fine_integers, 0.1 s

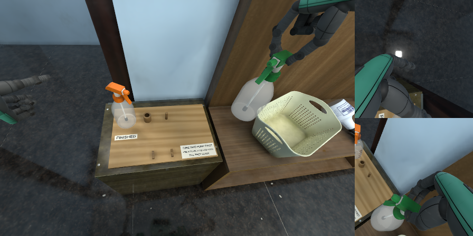R 556 -295 816, 0 2 -100, 90 44 1, 17, tips 15 30 124, 23 63 125, 5 62 125, -10 43 56, -22 42 51. L 646 288 657, 80 -41 -45, 1 -73 69, 96, tips 15 9 124, 23 -100 126, 6 -103 125, -10 -40 66, -21 -39 60. Base. Head -10 25. Camera 306 -16 976, 55 -16 -82, -15 -98 9
55564,-29458,81643,-16547,-26593,-325,1739,1525,3010,12423,2310,6276,12539,522,6221,12453,-1002,4313,5578,-2183,4166,5118,64623,28834,65703,21796,4448,10740,9600,1480,939,12359,2313,-10028,12603,631,-10342,12542,-977,-3986,6584,-2143,-3863,6001,0,0,0,-1738,4378

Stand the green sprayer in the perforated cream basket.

55625,-34854,81350,-18685,-25213,-200,205,1784,5470,11592,2152,5088,12149,578,5182,12021,-1032,4255,5591,-2131,4121,5161,65406,27991,66134,21705,4953,10676,9600,1480,935,12438,2331,-10300,12536,628,-10356,12542,-981,-3978,6573,-2120,-3859,6007,2,4,1,-1736,4378
